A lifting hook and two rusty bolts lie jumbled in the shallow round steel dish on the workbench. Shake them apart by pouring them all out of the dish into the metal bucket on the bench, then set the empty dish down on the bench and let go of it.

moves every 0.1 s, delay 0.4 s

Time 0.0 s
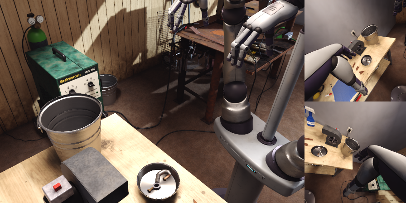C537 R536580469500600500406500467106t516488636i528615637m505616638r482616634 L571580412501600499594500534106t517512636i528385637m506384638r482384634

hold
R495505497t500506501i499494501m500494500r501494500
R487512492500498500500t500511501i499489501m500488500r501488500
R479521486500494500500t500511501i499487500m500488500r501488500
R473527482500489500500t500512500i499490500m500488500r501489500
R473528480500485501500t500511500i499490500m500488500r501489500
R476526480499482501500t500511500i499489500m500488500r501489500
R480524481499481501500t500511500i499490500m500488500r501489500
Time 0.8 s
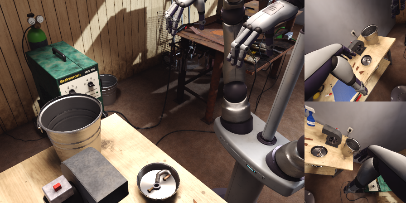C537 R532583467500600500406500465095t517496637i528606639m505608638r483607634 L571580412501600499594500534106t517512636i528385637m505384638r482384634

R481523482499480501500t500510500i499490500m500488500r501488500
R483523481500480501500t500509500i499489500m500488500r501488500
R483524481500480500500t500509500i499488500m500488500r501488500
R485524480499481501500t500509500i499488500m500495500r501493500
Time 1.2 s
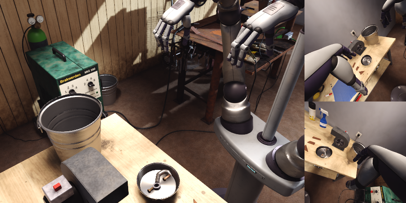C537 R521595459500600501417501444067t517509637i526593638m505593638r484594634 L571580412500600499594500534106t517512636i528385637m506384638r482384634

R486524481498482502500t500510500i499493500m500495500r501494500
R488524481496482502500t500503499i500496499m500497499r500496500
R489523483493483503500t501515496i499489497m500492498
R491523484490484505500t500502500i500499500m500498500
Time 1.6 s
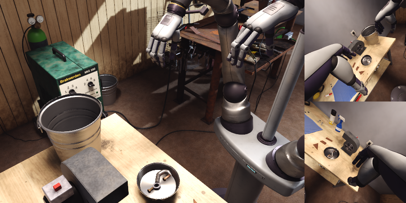C537 R514605450500600501437501422042t517521637i525579638m506578638r486579634 L571580412500600499594500534106t517512636i528385637m506384638r482384634

R491524484489484505500t501510498i500495499m500498499
R492523485489484504500t499496502i500505501m500502501
R492524484488485503500
R493525484488485503500
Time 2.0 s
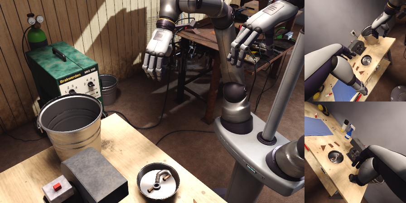C537 R509616442497600493460492409022t517532635i524569637m505572637r486574634 L571580412500600499594500534106t517512636i528385637m505384638r482384634

R494525484489485502500
R494526484489485501500t500499500
R494527483488485500500
R495529482488485500500
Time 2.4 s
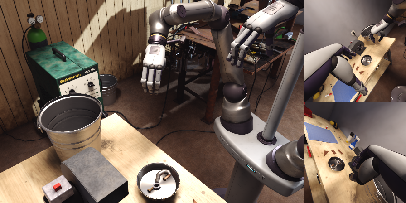C537 R505626435496597475482474405025t516531637i524572638m505573638r486574634 L571580412500600499594500534106t517512636i528385637m505384638r482384634

R495531481488485500500
R495534479487485498500
R495540477486486497500
R497541476488489498500
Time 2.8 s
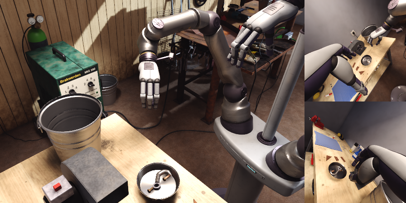C537 R503638427502591458504458409027t516530637i524573638m505573638r486574634 L571580412500600499594500534106t517512636i528385637m506384638r482384634

R498540477491492498500
R499533481494496498500
R499526485
R500516491
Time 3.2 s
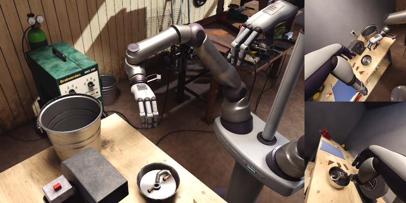C537 R502653417515581444520442421027t516530637i524573638m506573638r486574634 L571580412500600499594500534106t517512636i528385637m505384638r482384634

R500507496
hold
R500500500500499500500
hold
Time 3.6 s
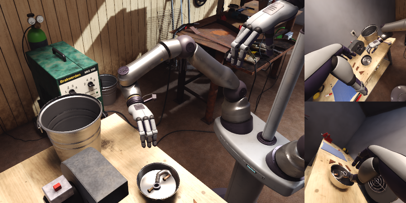C537 R502666409520577439523436427027t516530637i524573638m506573638r486574634 L571580412501600499594500534106t517512636i528385637m505384638r482384634

hold
R501502500
R502510497
R503521495
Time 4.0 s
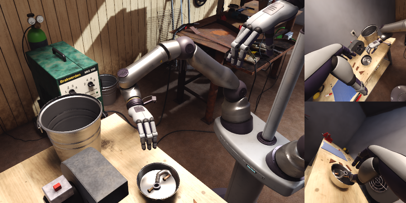C537 R502667409520576439524436427027t516530637i524573638m506573638r486574634 L571580412501600499594500534106t517512636i528385637m506384638r482384634

R504530492
R505534490
R504532490
R503527492t500503500i500498500m500497500r500497500
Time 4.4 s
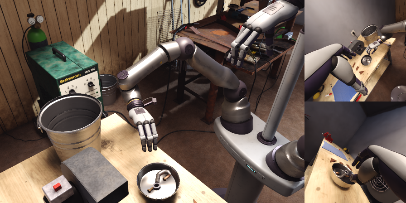C537 R502670408520577439524436427027t516530637i524573638m506573638r486574634 L571580412501600499594500534106t517512636i528385637m505384638r482384634

R502520494t500505500i500496500m500495500r501494500
R502514496t500505500m500495500
R501507498t500505500i500496500m500495500r501494500
R500503500t500505500i500496500m500495500r501494500
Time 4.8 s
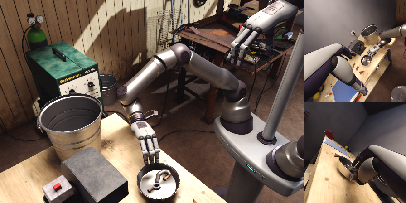C537 R504683404520576439524436427027t516530637i524573638m505573638r486574634 L571580412501600499594500534106t517512636i528385637m505384638r482384634

R499502501t500505500i500496500m500495500r501494500
Rt500505500i500496500m500495500r500499500
Rt500505500i500496500m500495500
R500501501t500505500i500496500m500495500
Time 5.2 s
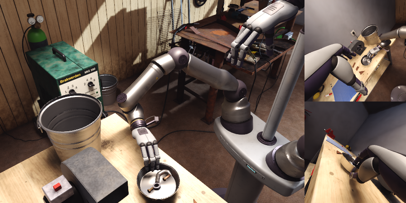C537 R505689403520577439524436427016t517535637i524568638m506567638r487567634 L571580412501600499594500534106t517512636i528385637m505384638r482384634

Rt500505500i500496500m500495500r500499499
R499501501t500505500i500496500m500500499
Rt500501499i500499500m500498499r500498499
Rt501514495i499493497m500494497r500496499
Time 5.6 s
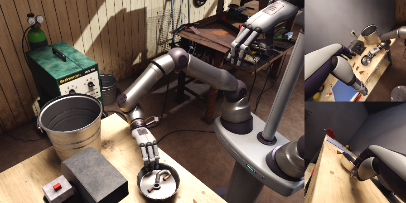C537 R505689403520577439524436427004t517541637i523563638m505561638r487566635 L571580412501600499594500534106t517512636i528385637m506384638r482384634

R500501500t503526488i499485493m500489495r500494498
Rt504535481i498479490m500486493r501493497
R500499500
R499493501t504533482
R498486501
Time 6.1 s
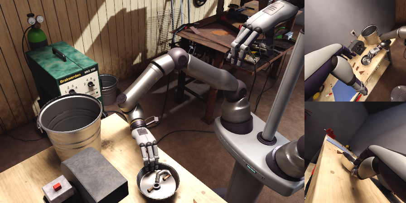C537 R505689403520577439524436427000t517544637i523561638m506561638r487567634 L571580412501600499594500534106t517512636i528385637m505384638r482384634

R496476503499501500500
R495468505499502500500
R493458509499504500500
R491451512499507499500
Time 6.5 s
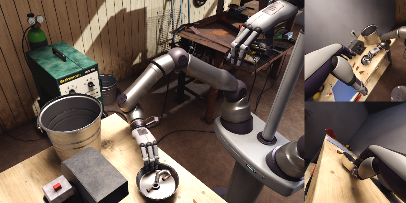C537 R505689403520577439524436427000t517546636i523560637m506559638r487565634 L571580412501600499594500534106t517512636i528385637m506384638r482384634

R489450515499509499500i498478489r500497499
R488452516499509500500
R487451517498509500500
R486451517498510500500
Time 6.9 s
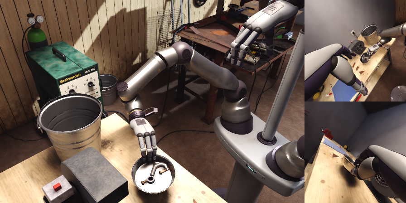C537 R502676405518577439522436426000t518547636i523561638m506559638r487563633 L571580412501600499594500534106t517512636i528385637m505384638r482384634

R485452518499511500500
R486453518499511500500
R488457516499511500500
R491463513499511500500
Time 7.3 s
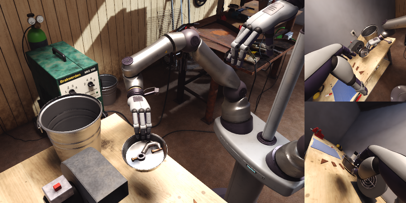C537 R497655412510577437511436424000t518547636i523561638m505559638r487563633 L571580412501600499594500534106t517512636i528385637m505384638r482384634

R493471510499509500500t502532483
R495478508499506501500
R497488504
hold
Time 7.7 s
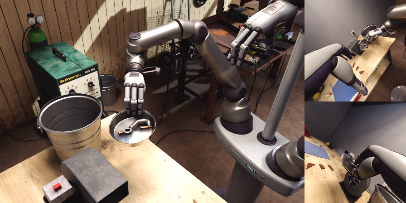C537 R490636419500577436498436423000t518547636i523561638m505559638r487563633 L571580412501600499594500534106t517512636i528385637m505384638r482384634

hold
hold
R495497502498502496500
R490495504497504492500
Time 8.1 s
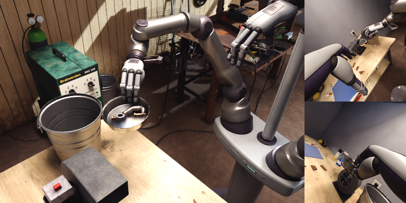C537 R487627422493577437492436424000t517547636i523561638m505559638r487563633 L571580412501600499594500534106t517512636i528385637m505384638r482384634

R485494506497505488500
R483493507496506485500
R480492507496507484500
R480492507495507483500
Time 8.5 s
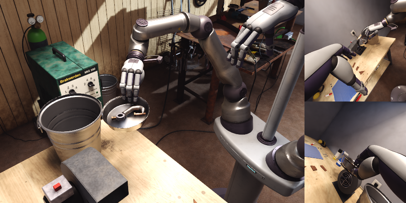C537 R487626422494577436489436424000t517547636i523561638m506559638r487563633 L571580412501600499594500534106t517512636i528385637m506384638r482384634

R480492506495507483500
R481492506494507483500
R482491505493506483500t501532484i498477489r500499500
R482492506493506483500
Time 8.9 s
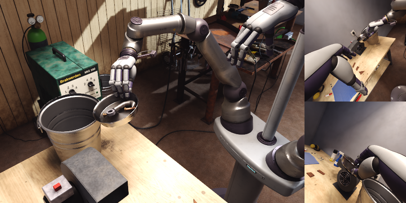C537 R480624425505575433469438428000t517547636i523561638m505559638r487563633 L571580412501600499594500534106t517512636i528385637m505384638r482384634

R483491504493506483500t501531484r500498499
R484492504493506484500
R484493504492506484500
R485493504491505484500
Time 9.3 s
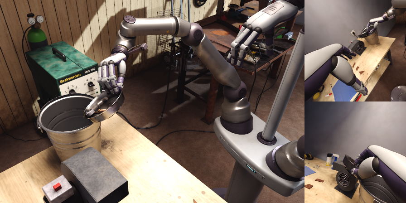C537 R472621427517567427447444436000t518547636i523562638m505557638r487561632 L571580412501600499594500534106t517512636i528385637m506384638r482384634

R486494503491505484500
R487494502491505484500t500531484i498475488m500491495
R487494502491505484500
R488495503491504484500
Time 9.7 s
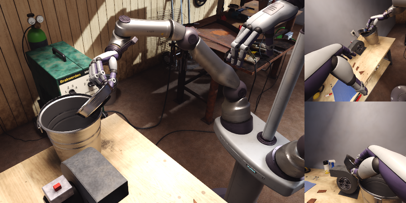C537 R465617429525554420428455447000t518547636i523562638m505557637r487560632 L571580412501600499594500534106t517512636i528385637m505384638r482384634

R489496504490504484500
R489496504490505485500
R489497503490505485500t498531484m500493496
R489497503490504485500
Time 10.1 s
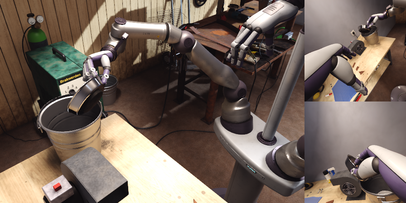C537 R460614429531536412415469457000t519547636i523562638m506556637r487559631 L571580412501600499594500534106t517512636i528385637m505384638r482384634

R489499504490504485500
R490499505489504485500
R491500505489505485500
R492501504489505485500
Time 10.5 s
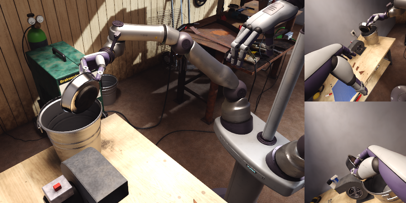C537 R455612430531516406407486467000t519547636i523563638m506556637r487559631 L571580412501600499594500534106t517512636i528385637m505384638r482384634

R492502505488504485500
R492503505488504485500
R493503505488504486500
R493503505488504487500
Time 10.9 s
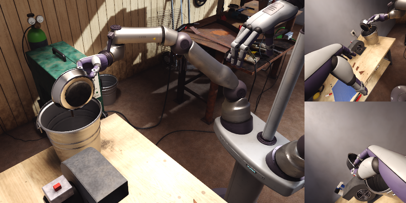C537 R450611432526495404404504474000t519547636i523562638m506556637r487559631 L571580412501600499594500534106t517512636i528385637m506384638r482384634

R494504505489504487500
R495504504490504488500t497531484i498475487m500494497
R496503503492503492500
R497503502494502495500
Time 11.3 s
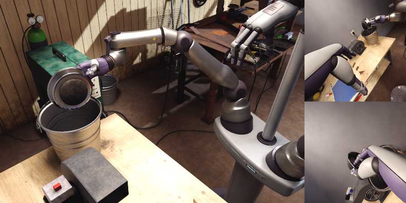C537 R447611434516474405405522478000t518546636i523562638m506556636r487559631 L571580412501600499594500534106t517512636i528385637m506384638r482384634

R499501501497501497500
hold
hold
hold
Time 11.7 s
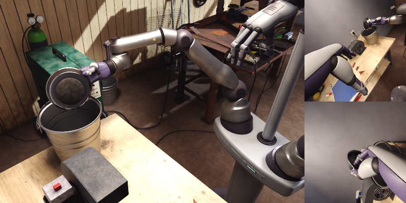C537 R444613436505458409409535479000t518546636i523561637m505556637r487559631 L571580412501600499594500534106t517512636i528385637m505384638r482384634

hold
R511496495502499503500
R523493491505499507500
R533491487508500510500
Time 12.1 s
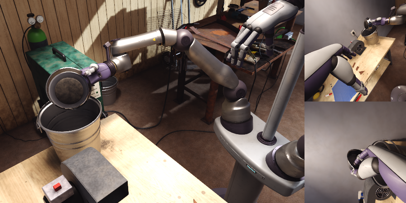C537 R443613437503456410410537479000t518546636i523561637m506557637r487559631 L571580412501600499594500534106t517512636i528385637m505384638r482384634

R537495485510500513500
R540498483512498514500
R538502484512497515500
R537505485512496515500t497533483i498477488m500494498
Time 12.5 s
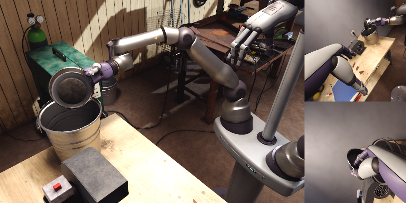C537 R448612435505460409408534480000t517546636i523560637m506557637r487559631 L571580412501600499594500534106t517512636i528385637m506384638r482384634

R535509486512495515500
R534512486512494515500
R531514487511494515500
R530516487511494515500
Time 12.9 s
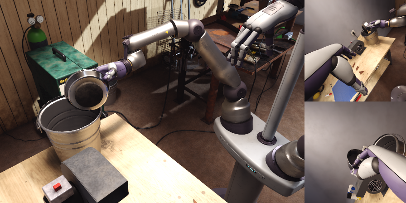C537 R465612428513477403403518482000t517546636i523560637m505557636r487559631 L571580412501600499594500534106t517512636i528385637m506384638r482384634

R529518487511493515500
R527519487510493516500
R525520489510493516500
R525521489510494516500
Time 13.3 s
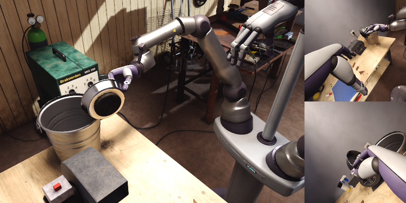C537 R480618422523499403403501477000t517546636i523561637m505557637r487559631 L571580412501600499594500534106t517512636i528385637m506384638r482384634

R523522489509494516500
R522523489509493516500
R520524489509493516500
R519524490508493517500
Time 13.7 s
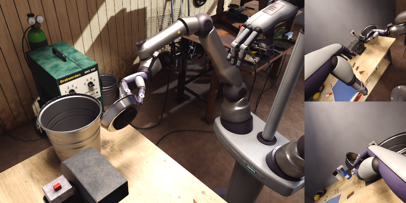C537 R492627417531521407408483466000t517546636i523561637m505558638r487559631 L571580412501600499594500534106t517512636i528385637m506384638r482384634

R517524491507494517500t498531484i498475488m500492496
R515523492507494517500
R514523492507494517500
R513523492507494517500
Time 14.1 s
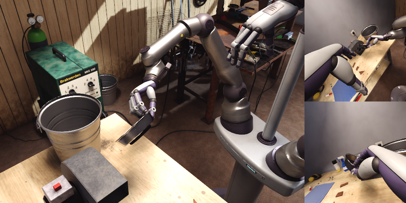C537 R502638413532541414417468454000t517547636i523561637m506558638r487560632 L571580412501600499594500534106t517512636i528385637m506384638r482384634

R511522492507494517500
R509522493506494517500
R508522494505493518500t497530485i498474487r500497499
R507521495505493518500
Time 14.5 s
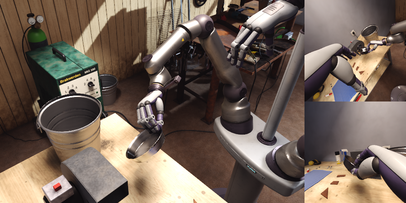C537 R509649409527558423432455442000t517547636i523562638m505558638r487561632 L571580412501600499594500534106t517512636i528385637m506384638r482384634

R506521495505494517500
R504524495504493517500
R503527495504493517500
R502532495503494513500i498475487r500495498
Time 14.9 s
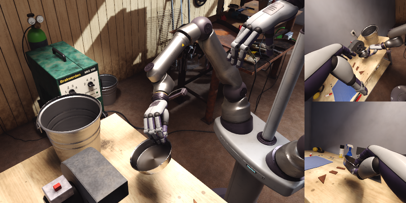C537 R513660406517571431451446432000t517547636i523562638m506558638r487561632 L571580412501600499594500534106t517512636i528385637m506384638r482384634

R502536495502495509500
R501534496501497505500
R501527498
R500520499
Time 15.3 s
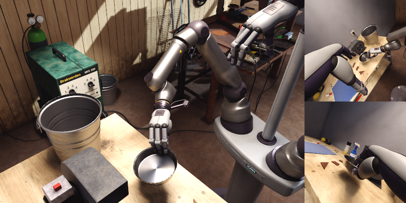C537 R514671404505578438473441424000t517547636i523561638m505558638r487561633 L571580412501600499594500534106t517512636i528385637m506384638r482384634

R500514500500500500500
R500507500
hold
hold
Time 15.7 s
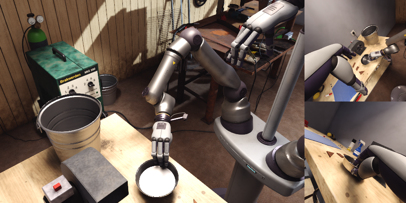C537 R515685403501580440482441421000t516547636i523561638m505558638r487561633 L571580412501600499594500534106t517512636i528385637m505384638r482384634

R500502500t498523489i499482491m500493496r500496498
Rt499508497i500494498m500498499r500498499
Rt500499500i500501500m500501500r500501500
Ri500501500m500501500r500501500
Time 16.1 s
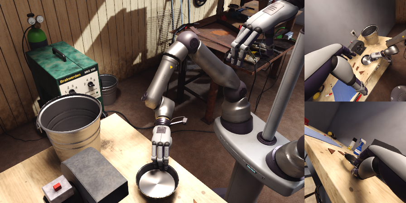C537 R515689403501580440482441421000t516547636i523561638m505559638r487561633 L571580412501600499594500534106t517512636i528385637m506384638r482384634

Rt500498500i500501500m500501500r500502500
Rt500497500i500501499m500502499r500502500
Rt500493500i500505499m500506499r500505500
Rt500491500i501508499m500510499r499507500
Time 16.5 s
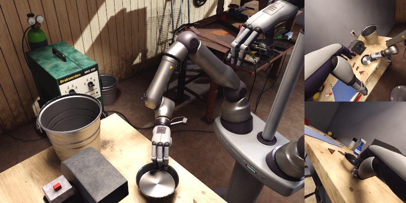C537 R515689403501580440482441421000t516546636i523562638m506560639r487563633 L571580412501600499594500534106t517512636i528385637m506384638r482384634

Ri501508500m500507500r499507500
Rt500495501i500503501m500502500r500503500
R500499500t500495501i500501501m500502500r500502500
R500495501t500490500i501506500m500507499r499507500
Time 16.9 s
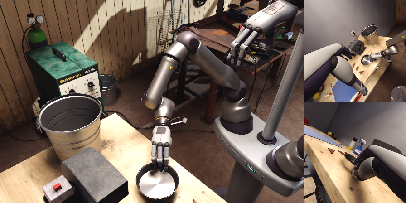C537 R515689403501580440482441421006t516542636i524566638m505563638r487566633 L571580412501600499594500534106t517512636i528385637m505384638r482384634

R500490502t500487500i501511500m500513500r499512501
R501483504t500489500i501509500m500510500r499509500
R501476507
R501468510
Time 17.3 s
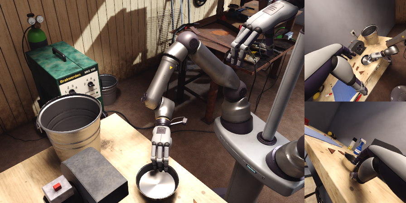C537 R515689403501580440482441421020t516534637i524572638m506570638r486572633 L571580412501600499594500534106t517512636i528385637m506384638r482384634

R502462513
R503459514
R502461513
R502467511
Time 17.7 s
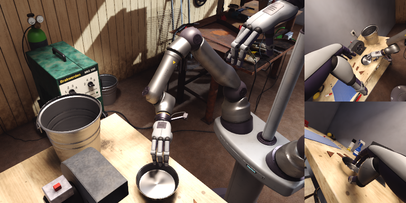C537 R515682405501580440482441421044t516522637i525582638m506582638r485583633 L571580412501600499594500534106t517512636i528385637m505384638r482384634

R501476508
R500488504
hold
R500500500
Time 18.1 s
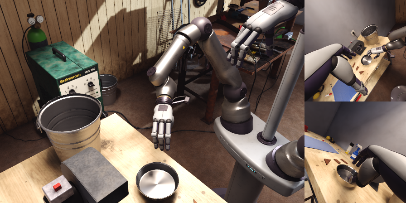C537 R516666410501580440482441421045t516521637i525582638m505582638r485583633 L571580412501600499594500534106t517512636i528385637m506384638r482384634

hold
hold
hold
hold
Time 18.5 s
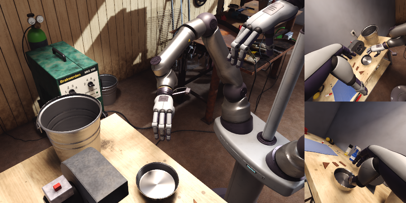C537 R516659412501580440482441421045t516521637i525582638m505582638r485583633 L571580412501600499594500534106t517512636i528385637m505384638r482384634

hold
hold
hold
hold
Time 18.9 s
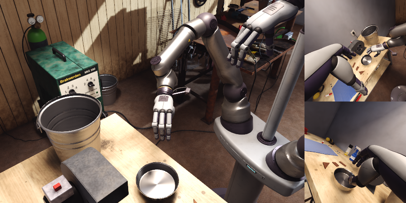C537 R516659412501580440482441421045t516521637i525582638m505582638r485583633 L571580412501600499594500534106t517512636i528385637m506384638r482384634

hold
hold
hold
hold
